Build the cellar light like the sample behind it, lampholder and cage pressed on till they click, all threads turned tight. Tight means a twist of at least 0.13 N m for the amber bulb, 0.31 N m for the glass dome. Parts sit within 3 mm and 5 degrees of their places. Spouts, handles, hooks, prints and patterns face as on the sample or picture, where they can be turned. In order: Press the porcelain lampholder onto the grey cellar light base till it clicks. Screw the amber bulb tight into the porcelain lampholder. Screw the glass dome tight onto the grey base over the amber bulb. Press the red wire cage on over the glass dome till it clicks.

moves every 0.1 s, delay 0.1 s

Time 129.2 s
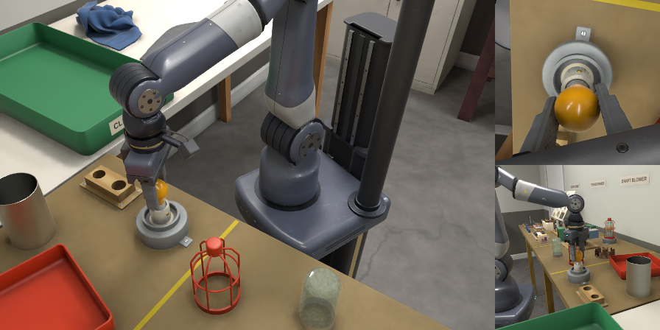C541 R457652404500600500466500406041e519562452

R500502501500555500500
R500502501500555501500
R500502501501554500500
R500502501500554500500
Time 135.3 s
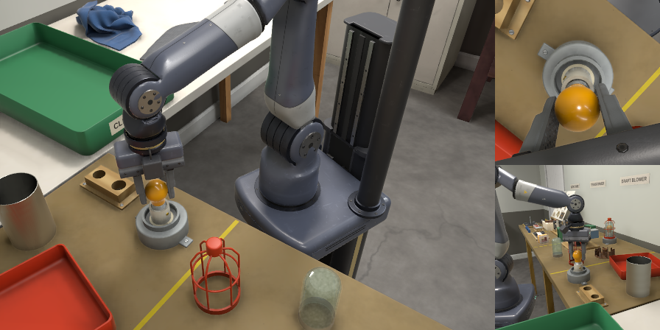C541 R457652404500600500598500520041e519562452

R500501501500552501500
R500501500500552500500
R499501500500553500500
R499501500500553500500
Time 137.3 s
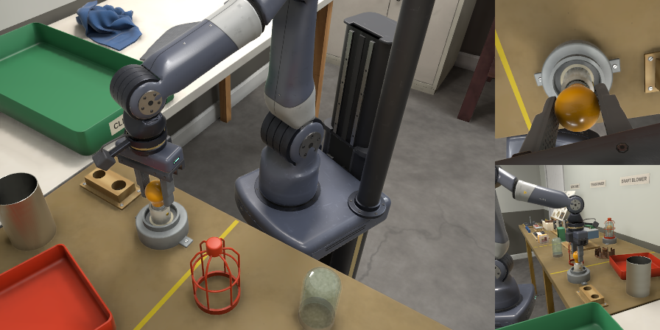C541 R457652404500600500415500553041e519562452

hold
R500501501
hold
R500501501500499501510
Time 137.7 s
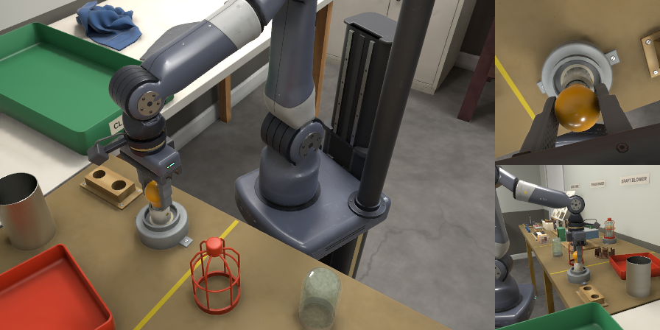C541 R457653404500600500425500566041e519562452

R500501501500499500509
hold
hold
R500499500500496501500
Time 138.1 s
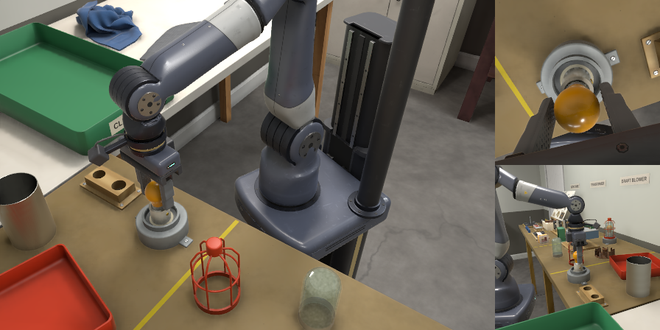C541 R457653404500600500424500565050e519562452

R500499500500478500500
R500499501500457500500
R499500501500448500500
R500500501500447499500
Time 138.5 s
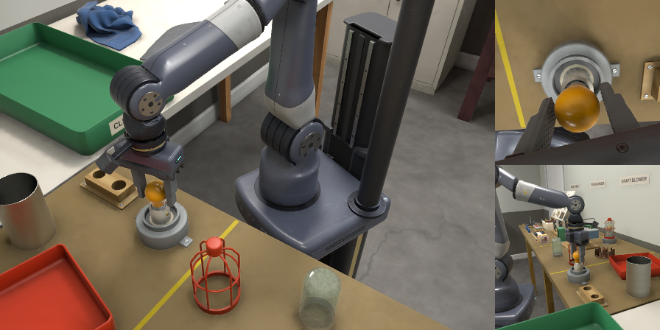C541 R457653404499600500402499518050e519562452

R500500500500446499500
R500499500500448499500
R500499501500447499500
R500500501499447499500
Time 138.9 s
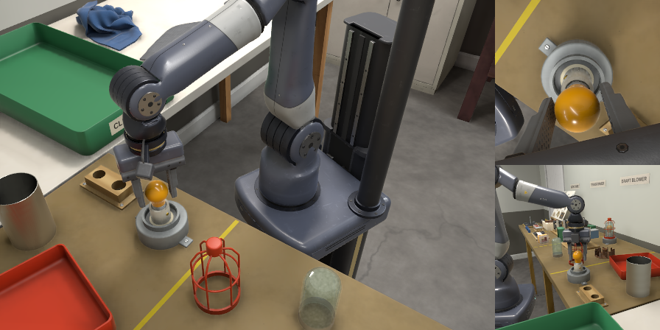C541 R457653404500600501413500450050e519562452

R500500501499445500500
R500500501500445500500
R500500500500447499500
R500500500500447499500
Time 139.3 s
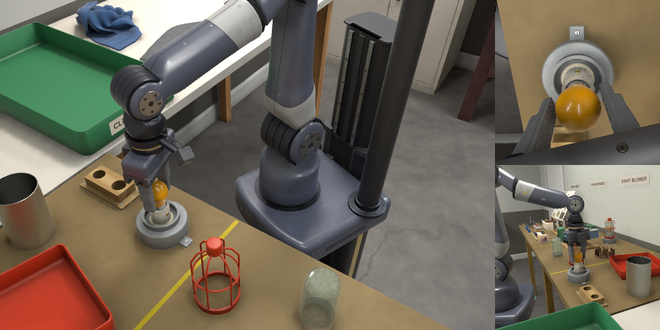C541 R457653404500600500477500403050e519562452

R500499501500446500500
R500499501500446500500
R500500501500446499500
R500500500500447499500
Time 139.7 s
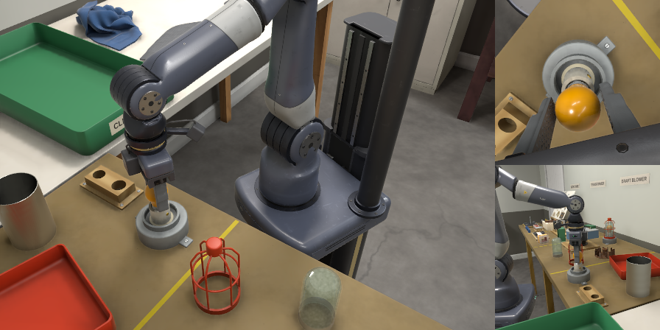C541 R457653404500600500555500416050e519562452

R500499500500446500500
R500499501500447500500
R500500501500447499500
R500500501500447499500
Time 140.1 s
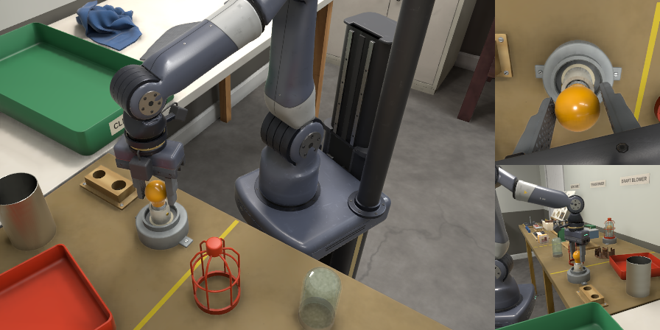C541 R457652404500600500599500483050e519562452

R500500501500447500500
R500500501500447500500
R500499500500447499500
R500499500500446499500
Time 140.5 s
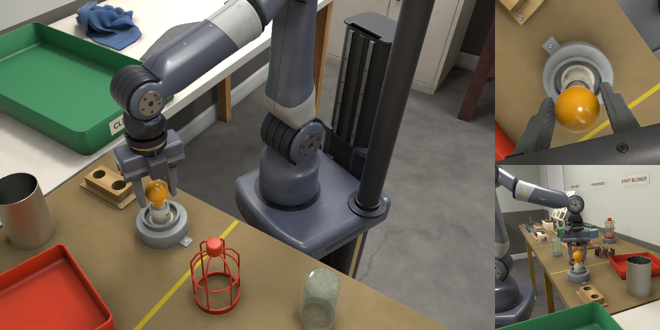C541 R457653404500600500581500559050e519562452

R500500501500446500500
R500500501500447500500
R500499501500446499500
R500499500500447499500
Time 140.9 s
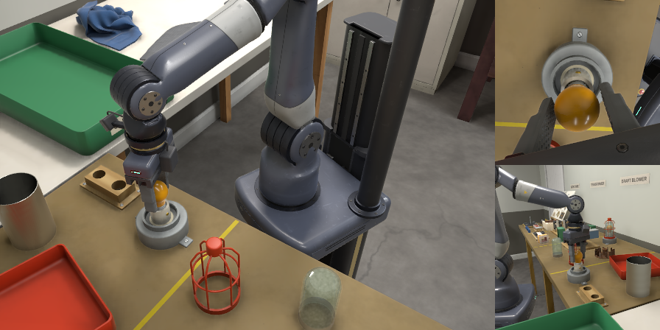C541 R457652404500600501512499599050e519562452

R500500500499457500500
R500500501499468500500
R500500501500482500500
hold
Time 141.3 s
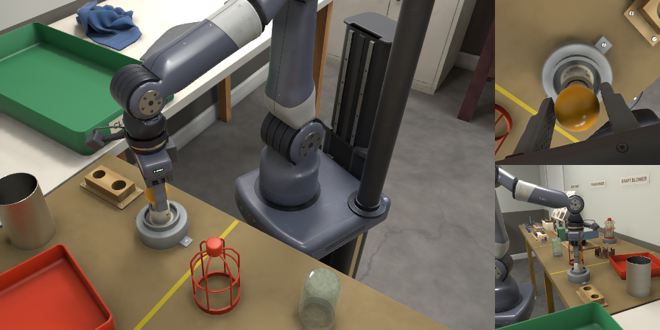C541 R457652404500600500456500590050e519562452

hold
R500499501500500500494
hold
R500500501500500500494
